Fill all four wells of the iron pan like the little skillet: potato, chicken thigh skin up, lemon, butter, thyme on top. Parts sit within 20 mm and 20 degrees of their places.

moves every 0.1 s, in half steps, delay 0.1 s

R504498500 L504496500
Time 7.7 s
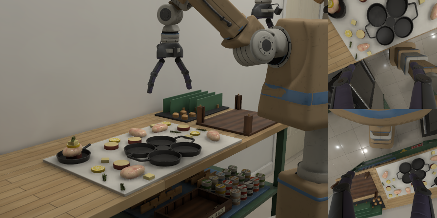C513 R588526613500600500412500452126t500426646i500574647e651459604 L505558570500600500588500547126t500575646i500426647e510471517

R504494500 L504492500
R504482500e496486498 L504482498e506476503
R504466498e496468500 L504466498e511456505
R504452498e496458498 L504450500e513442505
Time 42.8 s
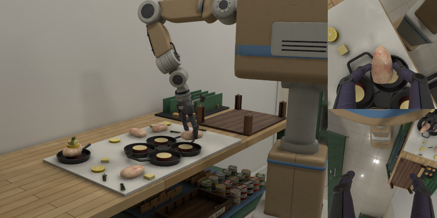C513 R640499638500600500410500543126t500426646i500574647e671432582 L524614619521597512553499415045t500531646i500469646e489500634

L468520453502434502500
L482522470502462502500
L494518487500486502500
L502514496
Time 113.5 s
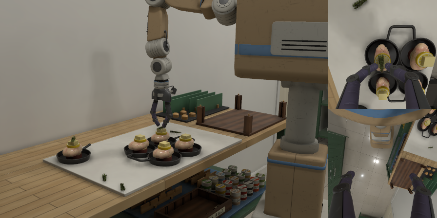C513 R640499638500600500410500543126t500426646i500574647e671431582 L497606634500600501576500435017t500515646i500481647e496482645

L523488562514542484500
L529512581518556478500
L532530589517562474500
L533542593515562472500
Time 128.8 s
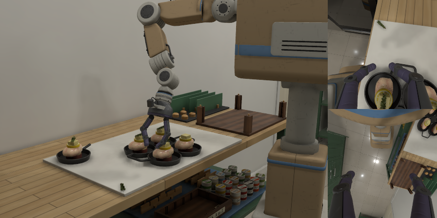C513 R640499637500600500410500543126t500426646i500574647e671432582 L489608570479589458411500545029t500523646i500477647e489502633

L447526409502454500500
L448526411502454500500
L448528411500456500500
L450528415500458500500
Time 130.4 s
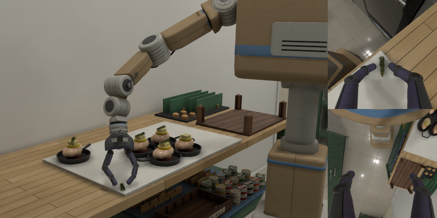C513 R640499637500600500410500543126t500426646i500574647e671432582 L467626533509589455402500480023t500520646i500480647e493530595

L502502500t500495500i500505500
Lt500495500i500505500
Lt500495500i500505500
Lt500495500i500505500
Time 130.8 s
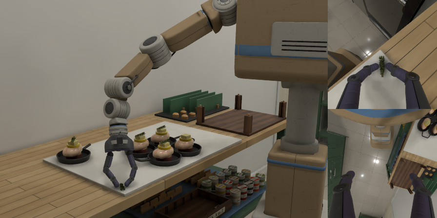C513 R640499637500600500410500543126t500426646i500574647e671432582 L467626533509589455402500480013t500514646i500485647e493530595

Lt500495500i500505500
Lt500497499i500504498
L506500501502498500500t500497498i500505497
L515492508502490500500
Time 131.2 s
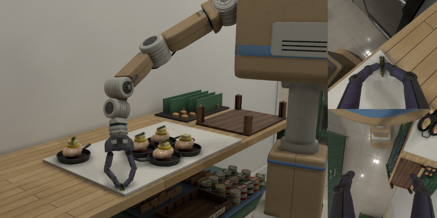C513 R640499637500600500410500543126t500426646i500574647e671432582 L467626533509589455402500480010t500513647i500486647e493530595

L528480517500480500500
L548472533500464500500i500504499
L568470547500450500500
L579472559500438500500
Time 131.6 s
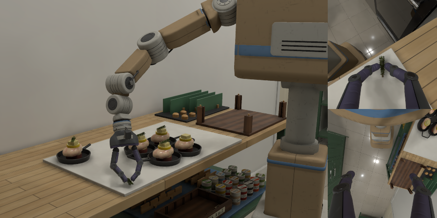C513 R640499637500600500410500543126t500426646i500574647e671432582 L476622539519589459410500457010t500513646i500487646e490525603

L582472567500432498500e488474538
L581472573502426498500
L581470577502424498500
L576470580500424498500
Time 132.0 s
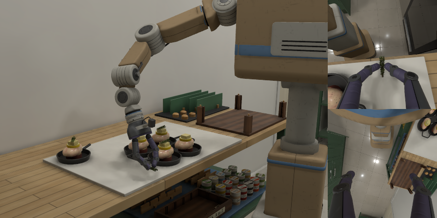C513 R640499637500600500410500543126t500426646i500574647e671432582 L493617554536589473441500419010t500513646i500487646e487519611

L572472584500424498500
L566472587500424498500
L563472589502424498500
L557470594502422500500
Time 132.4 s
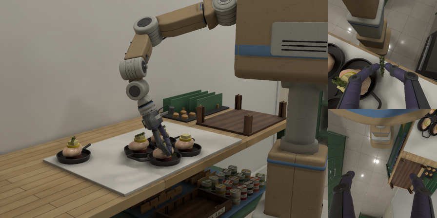C513 R640499637500600500410500543126t500426646i500574647e671432582 L507611573545589495491499400010t500513646i500487646e486513616

L551470597502424500500
L548472599502424498500
L544474600502424498500
L535478597502432500500
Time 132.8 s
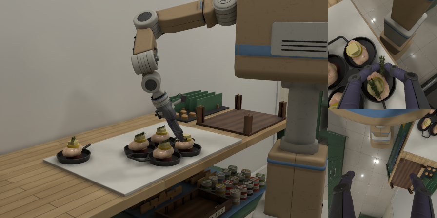C513 R640499637500600500410500543126t500426646i500574647e671432582 L516606595541589519544499410010t500513646i500487646e486508620

L528484589502440500500
L521498576502448500500
L514510555502462500500
L510516531502478500500
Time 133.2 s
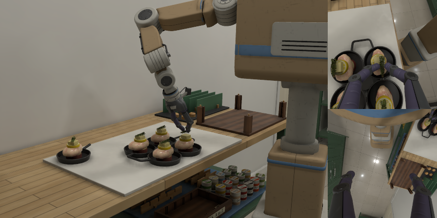C513 R641499638500600500410500543126t500426646i500574647e671432582 L520606611531589533573500432010t500513646i500487646e486507623

L505516511500490500500
L502512500
L500506498
hold
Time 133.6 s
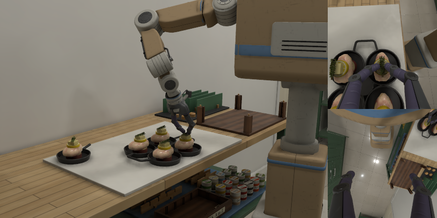C513 R640499637500600500410500543126t500426646i500574647e671432582 L521609613529589535576500435010t500513646i500487646e486509623

hold
Lt500498499i500503499
L502496496t500499500i500501500
L502494496t500501500i500499500
L502490498t500503500i500497500
L502480498t500505500i500495500
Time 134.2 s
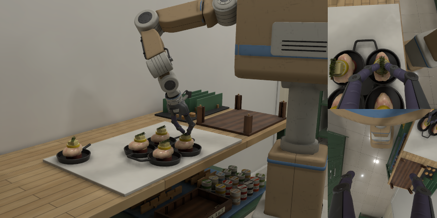C513 R640499638500600500410500543126t500426646i500574647e671432582 L521609613529589534576500435011t500514646i500486647e486508623

L500464500t500517500i500484500
L494444505t500523500i500477500
L485426512t500519500
L472416521
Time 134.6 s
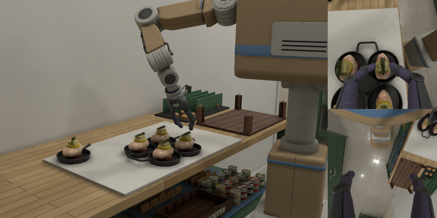C513 R640499637500600500410500543126t500426646i500574647e671432582 L520600614529589534576500435048t500533646i500469647e487501628

L463416532
Re496502502 L458424537e522434548
L458434535e521434540
L465454528e515448522
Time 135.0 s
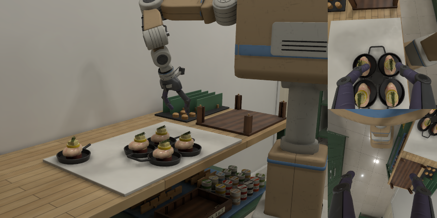C513 R640499638500600500409500543126t500426646i500574647e671432582 L512584621529589534576500435061t500539646i500461647e491488638

L476470517e511468511
L489484505e504484502
hold
hold
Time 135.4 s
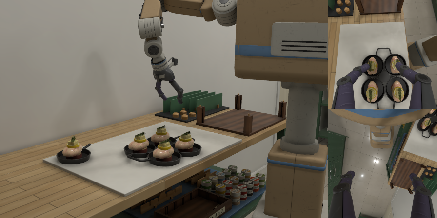C513 R640499637500600500410500543126t500426646i500574647e671431582 L507579624529589534576500435061t500539646i500461647e492483640

hold
hold
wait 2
L500498496
hold
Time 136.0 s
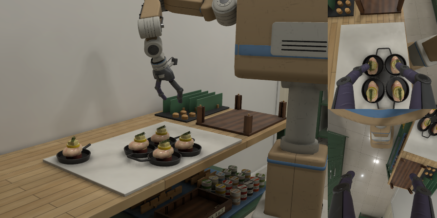C513 R640499638500600500410500543126t500426646i500574647e671432582 L507579624529589534576500435061t500539646i500461647e492484640

hold
hold
hold
hold
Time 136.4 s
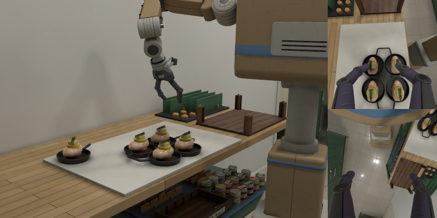C513 R640499638500600500410500543126t500426646i500574647e671432582 L507579624529589534576500435061t500539646i500461647e492484640

hold
hold
hold
hold
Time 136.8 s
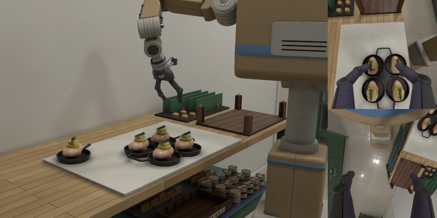C513 R640499638500600500410500543126t500426646i500574647e671432582 L507579624529589534576500435061t500539646i500461647e492484640

done
